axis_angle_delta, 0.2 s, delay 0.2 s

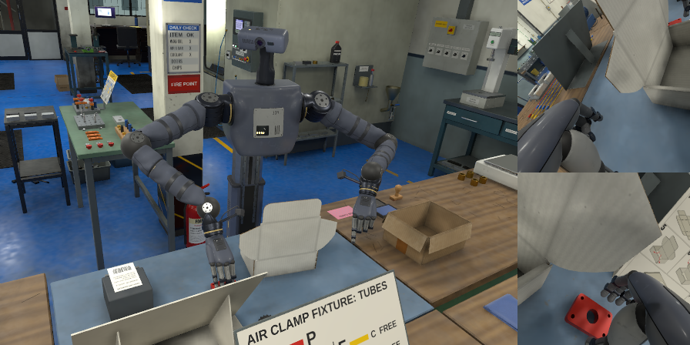R 532 -271 44, -1 0 -100, 99 15 -1, 63, tips 15 8 124, 21 86 126, 4 86 126, -12 86 121, -28 89 109. L 514 197 126, 4 -4 -100, -79 61 -6, 64, tips 15 8 124, 15 -97 126, 6 -43 74, -10 -40 67, -22 -39 59. Base. Camera 1481 -535 851, -85 32 -41, 32 94 6

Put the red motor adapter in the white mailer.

right position: 0.0 0.0 -2.9; rotation: -0.09 -0.37 -0.92 0.3; gripper: 6.0; thumb: 0.0 0.2 0.0; index: 0.0 0.0 0.0; middle: 0.0 -0.2 0.0; ring: 0.0 -0.1 0.0; little: 0.0 -0.1 0.0
left position: 4.8 0.0 -1.1; rotation: 0.12 0.15 0.98 3.8; gripper: 5.5; thumb: 0.0 -0.6 0.0; index: 0.0 0.0 -0.1; middle: 0.0 0.0 0.0; ring: 0.0 -0.1 0.0; little: 0.1 0.0 0.0
base: 0.0 0.0 0.0
